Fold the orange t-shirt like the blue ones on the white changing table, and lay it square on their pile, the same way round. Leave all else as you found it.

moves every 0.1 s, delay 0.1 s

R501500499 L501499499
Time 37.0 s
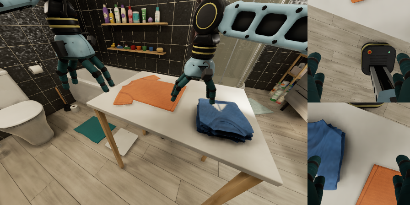C536 R537554328500600500401500513112t519434631i519566631m481566631r481434631e585514271 L451540325499600500599501488112t519566631i519434631m481434631r481566631e407511268 E508536

R501498499 L501498499
R500494499e499495501 L501494499e501495501
R500488499e499489501 L500489499e500489501
R500482498e500482501 L500482498e500482501
R501477498e500478501 L500477498e500477501
R501472499e499475501 L501471498e502474501
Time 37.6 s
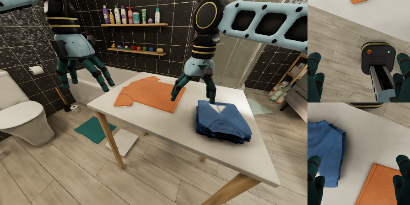C536 R537553328500600500401500513112t519434631i519566631m481566631r481434631e585513271 L451540325499600500599501488112t519566631i519434631m481434631r481566631e407510268 E508536

R501469499e498474501 L501468499e503473501
R500469499e498474501 L501469499e503473501
R500471499e499474501 L500472499e502474501
R500473499e499475501 L500474499e501474501
R501474499e499475501 L500474499e501474501
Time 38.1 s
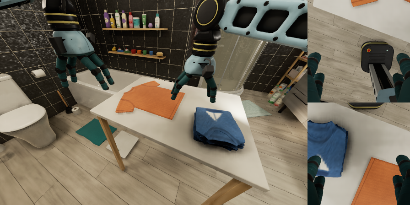C536 R537552328500600500401500513112t519434631i519566631m481566631r481434631e585513271 L451538325499600500599501488112t519566631i519434631m481434631r481566631e407510268 E508536

R501476499e500475501 L501475499e501475501
R501475499e500475501 L501474499e501475501
R501474499e500475501 L501473498e501475501
R500474499e500475501 L500474498e500475501
R500474498e500475501 L500475498e500474501
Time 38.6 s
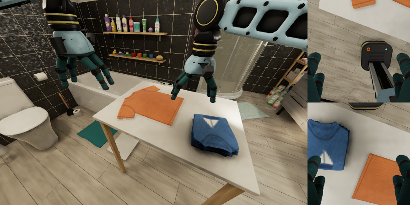C536 R537552328500600500401500513112t519434631i519566631m481566631r481434631e585513271 L451538325499600500599501488112t519566631i519434631m481434631r481566631e407510268 E508536

R500474498e500474501 L500475499e501474501
R501474499e500474500 L501474499e501474501
R501473499e499474501 L501473499e501474501
R501473499e499474501 L501472499e501474501
R500474499e499475501 L500473499e501474501
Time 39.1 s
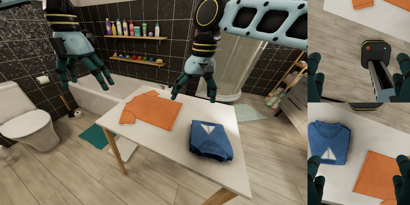C536 R537552328500600500401500513112t519434631i519566631m481566631r481434631e585512270 L451538325499600500599501488112t519566631i519434631m481434631r481566631e407510268 E508536

R500474499e500475501 L500474498e501474501
R501474498e500475501 L500474498e501474501
R501475498e500475501 L501475499e501475501
R501479498e501476501 L501478499e500476501
R501484499e501480501 L501484499e499480501
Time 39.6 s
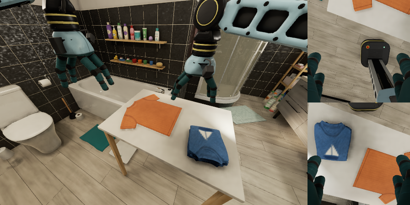C536 R537552328500600500401500513112t519434631i519566631m481566631r481434631e585513270 L451538325499600500599501488112t519566631i519434631m481434631r481566631e407510268 E508536

R501490499e501487501 L501490498e499488501
hold
hold
L500499499
hold
hold
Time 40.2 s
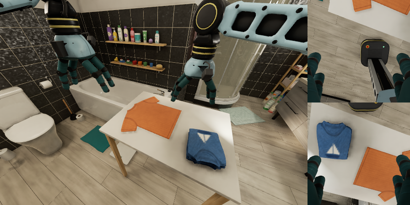C536 R537554328500600500401500513112t519434631i519566631m481566631r481434631e585514270 L451540325499600500599501488112t519566631i519434631m481434631r481566631e407512268 E508536

hold
B503502498
B509507493
B519513486
B528519479
B536524473
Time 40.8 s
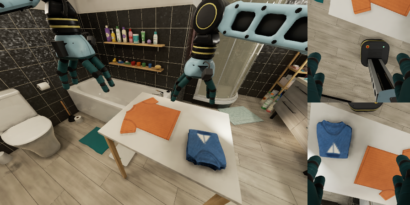C536 R537553329500600500401500513112t519434631i519566631m481566631r481434631e584514274 L451539325499600500599501488112t519566631i519434631m481434631r481566631e406512273 E508536

R498501503 B543529468
B549532465
B553534462
B554535460
B554535460
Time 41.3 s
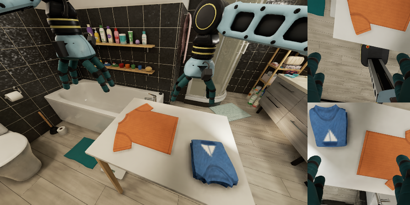C536 R537554329500600500401500513112t519434631i519566631m481566631r481434631e585514273 L451540325499600500599501488112t519566631i519434631m481434631r481566631e406512273 E508536

B553534461
B549532464
B543529468
B537525473
B529520478
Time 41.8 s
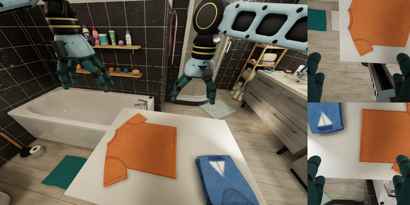C536 R537554328500600500401500513112t519434631i519566631m481566631r481434631e586514270 L451540324499600500599501488112t519566631i519434631m481434631r481566631e406511270 E508536

B520514485
B511507492
hold
hold
hold
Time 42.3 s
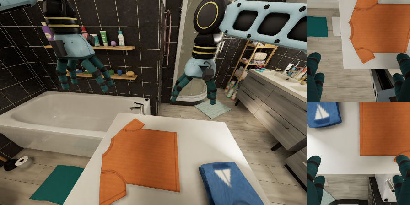C536 R537553328500600500401500513112t519434631i519566631m481566631r481434631e586514269 L451540324499600500599501488112t519566631i519434631m481434631r481566631e407511267 E508536

hold
hold
hold
hold
hold
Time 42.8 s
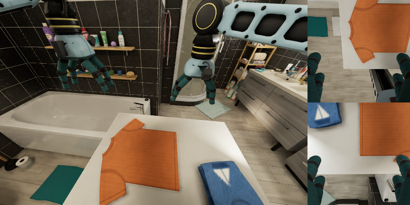C536 R537554328500600500401500513112t519434631i519566631m481566631r481434631e585514270 L451540325499600500599501488112t519566631i519434631m481434631r481566631e407511268 E508536

E499502
E494519
E485547
E476574
E473585
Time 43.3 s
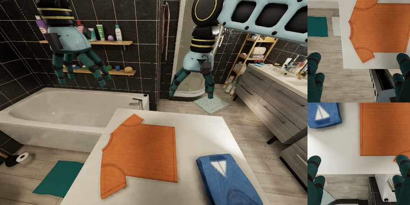C543 R534551330500600500400500509112t519434631i519566631m481566631r481434631e584511274 L448537323499600500600501491112t519566631i519434631m481434631r481566631e405509265 E506542

E476574
E485547
hold
hold
hold
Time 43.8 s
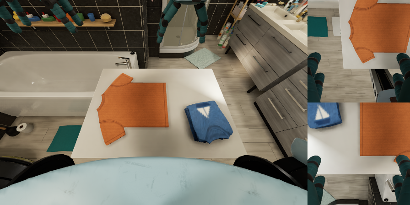C560 R524545336500600500400500500112t519434631i519566631m481566631r481434631e579506285 L439531321499600500600501501112t519566631i519434631m481434631r481566631e402503259 E500560

hold
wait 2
R500501499500499500500t500508500i500492500m500492500r500508500 L501501500t500492500i500508500m500508500r500492500
R500502500t500512500i500488500m500488500r500512500 L502502501500499500500t500488500i500512500m500512500r500488500e499503506
R499503501500497500500t500511500 L502505504500498500500t500488500i500512500m500512500r500488500e499505509
R499505503500495500500t500511499i500489499m500489499r500511499 L503507507500497500500t500489500i500511500m500511500r500489500e500506510
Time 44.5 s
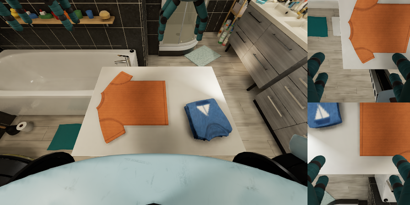C560 R523546336500600500400500498095t519445631i519556632m481556632r481444632e579506285 L439532321499600500600501502095t519555631i519444631m481444631r481556631e402504260 E500560

R498508504500493500500t500511500i500489500m500489500r500511500 L504510510500496500500t500489500i500511500m500511500r500489500
R497510505500492500500t500511500i500489500m500489500r500511500 L505513512500495500500t500489500i500511500m500511500r500489500
R496512507500490500500t500512500i500488500m500488500r500512500 L506517515500494500500t500489500i500511500m500511500r500489500
R495515508500488500500t500512500i500489500m500489500r500511500 L507520517501492500500t500489500i500511500m500511500r500489500
R495518509500486500500t500512500i500489500m500489500r500511500 L508524520501491500500t500489500i500511500m500511500r500489500
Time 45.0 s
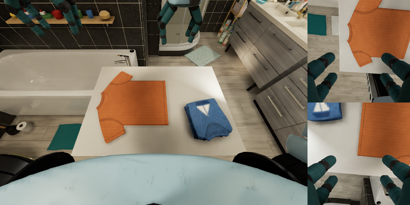C560 R521550339501600499401500484063t519462631i519541631m481541631r481459631e577509288 L441539328499600499599501510064t519539631i519459631m481459631r481541631e403505265 E500560

R494521509501484501500t500512500i500488500m500488500r500512500 L508527522501490500500t500488500i500511500m500511500r500489500
R494523510501483501500t500512500i500488500m500488500r500512500 L509529524500490500500t500488500i500512500m500512500r500488500e507509521
R494524510501483500500t500505500i500488500m500488500r500512500 L509530524500489500500t500494500i500512500m500512500r500488500e507511522
R495524510500483500500t500505500i500494500m500494500r500505500 L509531524501489500500t500495500i500506500m500506500r500494500
R494525510500482500500t500501499i500498499m500498499e493512509 L508532523501489500500i500505500m500505500r500495500
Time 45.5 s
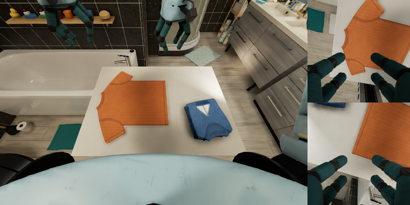C560 R519561344500600500408500460034t519475631i519525631m481525631r481475631e575514292 L445552339499600499597501526035t519526631i519474632m481474632r481526632e407509273 E500560

R495526509500482500500t500508499i500492498m500492498r500508498e493512509 L508532522501489500500t500492498i500509497m500509497r500491497
R495526508501482500500t500501500i500498500m500498500r500502500 L508532522501489499500t500498499i500502499m500502499r500498499e507516521
R496527508501482501500 L508533521501489499500i500501500m500501500r500499500e506518521
R496528508501482501500 L507533521501489500500t500503501
R496528508500482500500r500499500 L507534520501489500500
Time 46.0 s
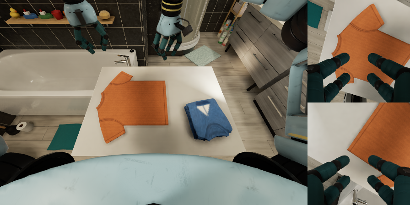C560 R516573348500600500423500436029t519478631i519523631m481523631r481477631e573520296 L448567349500600499591501542028t519522631i519477631m481477631r481523631e410515282 E500560

R497528507500482500500 L507533520501489500500
R497529506500483500500 L507534519501489500500
R498529506501483500500 L506534518501489500500e509521518
R498529506501482500500 L506534517501489500500e509523518
R499529505501482500500 L506534517501489500500e511522517
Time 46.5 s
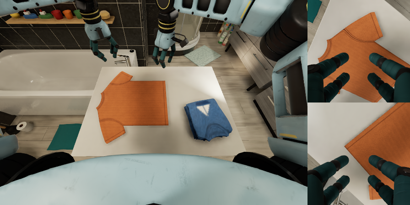C560 R514586352500600500444500417029t519477631i519523631m481523631r481477631e571527300 L450582358500600499582501557030t519523631i519477631m481477631r481523631e415522290 E500560

R499530505500482501500 L505535517501489500500e514519516
R500531504500483501500 L505535516501488500500
R501531504500483500500 L505536515501488500500
R501532504501483500500e495516505 L505536514501488500500
R501532503501483500500e496516504 L504536514501488500500
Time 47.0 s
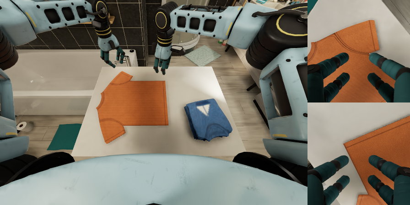C560 R514600354500600499468499405029t519477631i519523631m481523631r481477631e570535302 L452599365500600499571501570030t519523631i519477631m481477631r481523631e421531296 E500560

R500531503501483500500e495517504 L504535513501488500500
R500530502500485500500e495517503 L503533511501489500500
R501528502500486500500 L503530509502490500500
R500524501501488501500 L502526507501491500500e510523507
R501520500501490501500 L502522506501492500500e509522506
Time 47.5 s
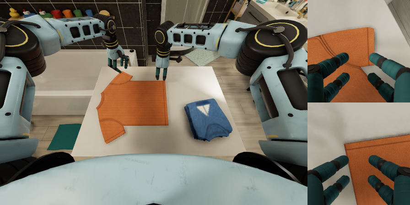C560 R514614356500600499491499400029t519477631i519523631m481523631r481477631e568541304 L454613371500600500558500581030t519523631i519477631m481477631r481523631e426540301 E500560

R501516500501492500500 L501518504501494500500
R501513500500494500500 L501514503501495500500
R500509499500496500500 L501510502
R500506499500497500500 L501505501500498500500
hold
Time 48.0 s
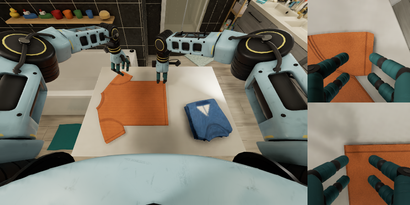C560 R514620356500600500500500400029t519477631i519523631m481523631r481477631e567545304 L454620373500600500553500585030t519523631i519477631m481477631r481523631e429545302 E500560

L501500499
hold
hold
L500499498
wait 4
R501499498 L501499497
R501499497
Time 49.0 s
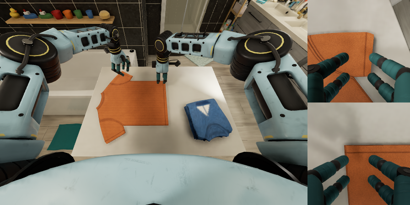C560 R514620356500600500501500400029t519477631i519523631m481523631r481477631e567545304 L454620373500600500552500585030t519523631i519477631m481477631r481523631e429545302 E500560

L501498497
R501499498
L500499498
hold
hold
R501502499 L500501498
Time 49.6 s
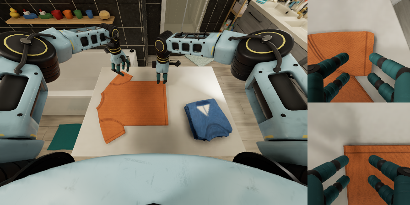C560 R514620356500600500501500400029t519477631i519523631m481523631r481477631e568545304 L454620372500600500552500585030t519523631i519477631m481477631r481523631e429545302 E500560

R501504499 L500504498
R500507500 L500507499
R500510500 L500510499
R500512500 L500511499501500501500
R500512500 L500512499
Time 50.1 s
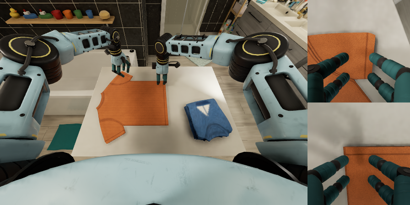C560 R514623357500600500501500400029t519477631i519523631m481523631r481477631e567547304 L454623373500600500552500585030t519523631i519477631m481477631r481523631e429547302 E500560

R500510500 L500510499
R500507499 L500507499
L500504499
R501501499
hold
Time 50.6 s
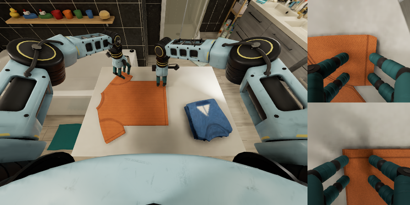C560 R514626357500600500501500400029t519477631i519523631m481523631r481477631e566549305 L454627373499600500552500585030t519523631i519477631m481477631r481523631e430549303 E500560

L500499498
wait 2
R500500499 L500500498
R500502499 L500501498
R500503498 L500502498
R501503498 L500503499
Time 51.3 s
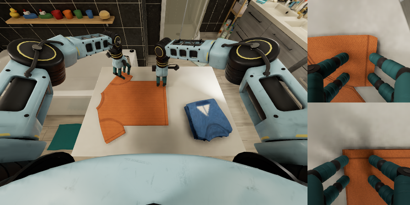C560 R514627357500600500501500400029t519477631i519523631m481523631r481477631e566549305 L454627373499600500552500585030t519523631i519477631m481477631r481523631e430549303 E500560

R501503498
R501503499 L501502498
R501503499 L501502498
R500503499 L500503498
R500503499 L500503498
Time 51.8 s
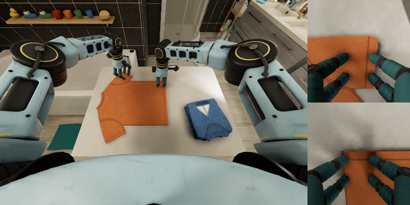C560 R514628357500600500501500400029t519477631i519523631m481523631r481477631e566550305 L454629373499600500552500585030t519523631i519477631m481477631r481523631e430550303 E500560

L500503499
hold
Li500499500m500499500
hold
Ri500501500m500501500
hold
Rt500499500 Lr500501500
R501502499
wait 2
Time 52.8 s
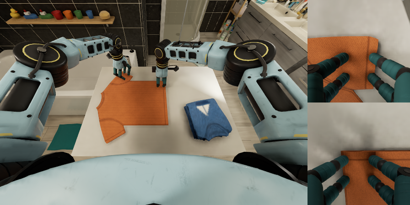C560 R514629357500600500501500400030t519477631i519523631m481523631r481477631e565551305 L454629373500600501552500585030t519523631i519477631m481477631r481523631e431551303 E500560

Rt500504500i500496500m500496500r500505500 Lt500495500i500504500m500504500r500496500
Rt500505500 Li500505500
L500502498t500495500m500505500r500495500
Rt500505500i500496500m500496500r500505500 Lt500495500i500505500m500505500r500495500
R500503499t500505500i500496500m500496500r500505500 Lt500495500i500505500r500495500
Rt500505500r500505500 Lt500495500i500505500m500504500r500496500
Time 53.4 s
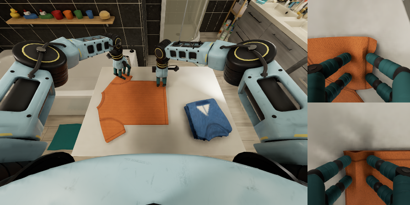C560 R514629357500600500501500400020t519483631i519519631m481519631r481482631e565551305 L454629373499600501552500585019t519517631i519482631m481482631r481518631e430551303 E500560

R500502499t500505500i500496500m500496500r500505500 Lt500495500i500505500m500504500r500496500
Rt500505500i500496500m500496500r500505500 L500503499t500495500i500505500m500504500r500496500
Rt500505500r500505500 Lt500495500i500505500m500504500r500496500
Rt500505500i500501500m500501500r500505500 Lt500495500i500505500m500504500r500496500
R501503499t500505500r500505500 Lt500495500i500505500m500504500r500496500
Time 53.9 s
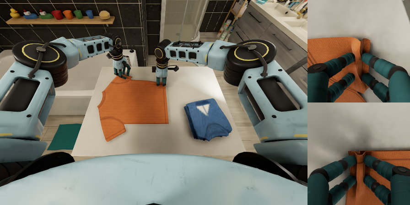C560 R514629357500600500501500400008t519490631i519515631m481515631r481489631e565551305 L454629373499600501552500585006t519510631i519487631m481487631r481512631e431551303 E500560

Rt500505500r500505500 L500502499t500495500i500505500m500504500r500496500
R500503499500501500500t500505500r500505500 Lt500495500i500506500m500499500r500496500
Rt500505500i500501501r500505500 Lt500494499i500506499r500501500
Rt500505500i500501501m500501501r500505500 Lt500493496i500512495m500510496r500491496
Rm500501501r500505500 Lt500482490i500528484m500527486r500475486
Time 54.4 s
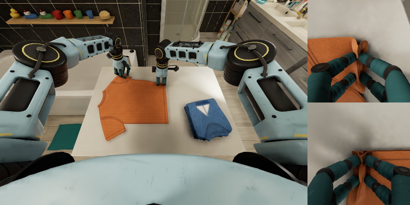C560 R514629358500600500500500400003t519497631i519517631m481517630r481494631e565551305 L454628373499600501552500585001t518506632i519489632m481488631r481509631e431551303 E500560

Rt500505498i500493498m500493498r500508496 Lt500473481i500540470m500539473r500463473
Rt500516491i500475489m500475489r500524485 Lt500470479i500542466m500540469r500462469
R501503498t500525482i500461476m500462476r500535471
R501502499t500527479i500459471m500460472r500537467 Lr500462470
hold
R500503499
Rt500527480
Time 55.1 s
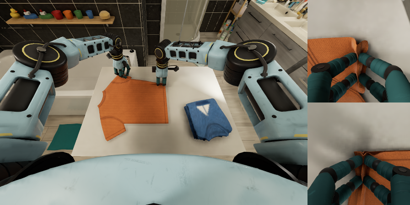C560 R514629357500600500500500400000t518499631i519515630m481514630r481499630e565551305 L454629373499600501552500585000t519506631i519491631m481491630r481507630e431551303 E500560

Ri500460472
hold
hold
L501503498
hold
hold
L500502499
hold
L500503499
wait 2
L500502498
R501502499 L500501498500499499500
R501502499501500500500 L500500498
R501501499 L500498497500499499500
R500500498502500501500 L501496496501499499500
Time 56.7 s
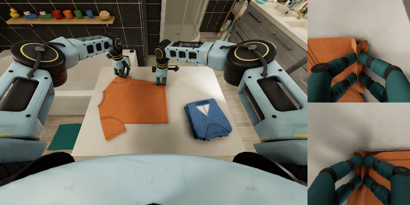C560 R514629357500600500500500400000t518499631i519515630m481514630r481499630e566550305 L454628373500600501552499586000t519506631i519491631m481491630r481507630e430550303 E500560

R500500498502500501500 L501493496501498498500
R500499497503499501500 L500490495502497498500
R501497497503499500500 L500488494502497498500
R501496496503500500500 L499487492503496498500
R501495496504500500500 L500486490503494498500
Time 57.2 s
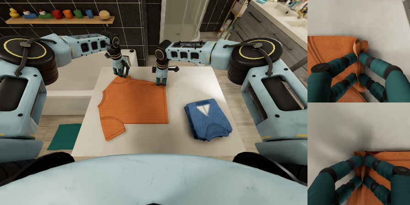C560 R514628356500600504501504400000t518499631i519515630m481514630r481499630e568548304 L454625371502600504548496587000t519506631i519491631m481491630r481507630e424545301 E500560

R500495495504500500500 L500485488503493498500i500541467
R500494495504500500500 L500484486503492498500
R500494495504500500500 L500485484504491498500
R501494495505500500500 L500485483504490498500
R501495494505500500500 L500486482504488498500e480491488
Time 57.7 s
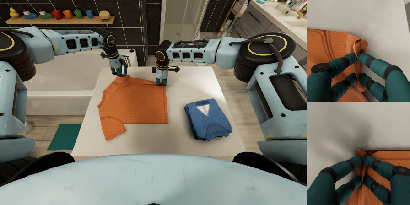C560 R514626355500599510501510401000t518499630i519514630m481514630r481499630e572545304 L454619366504599510538489592000t518506631i519491631m481491630r481507630e415537296 E500560

R501495494505500500500 L500487481504488498500e480494488
R500495494505500500500 L500488480504487498500
R500496494505500500500 L500489480504487498500e483495488
R500496494504500500500 L501491479504486499500e483499488
R501497494504500500500 L501492478504486499500e486497489
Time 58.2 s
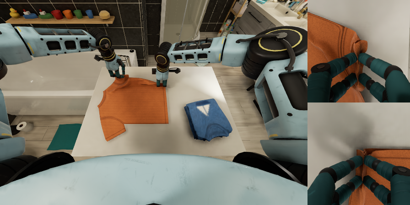C560 R514624353500598518501518402000t518499630i519514630m481513630r481499630e574542303 L454613358504598518519481596000t518506631i519491631m481491630r481507630e406534290 E500560

R501497493504500500500 L501494478504485499500e488495489
R501498493505500500500 L500496477504485500500e490494490
R501498493505500501500 L500498477504485500500e490499491
R500498493505500501500 L500499477504485500500e490502492
R501499493505500500500 L501501478504485500500e492504494
